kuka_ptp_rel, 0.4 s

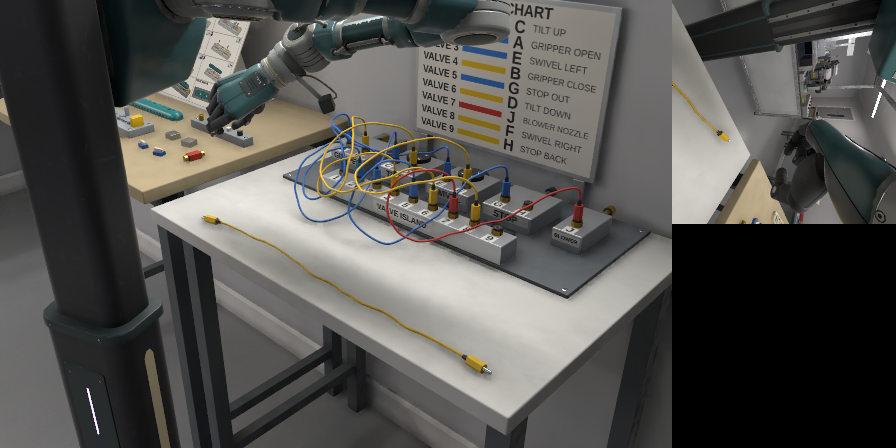R joints 76 43 -105 120 -59 41 51, 319 62 178, 20 66 -72, -96 29 -1, 10, tips 17 29 106, 17 65 108, 6 43 74, -10 40 66, -22 39 60. Torso joints 842. Base. Camera -656 -643 600, 79 39 -46, 43 -90 -2

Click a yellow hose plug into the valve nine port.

PTP_REL {A1 -10.12, A2 -9.59, A3 -2.20, A4 -12.60, A5 -1.24, A6 4.70, A7 -14.11}
GRIP(10.2)
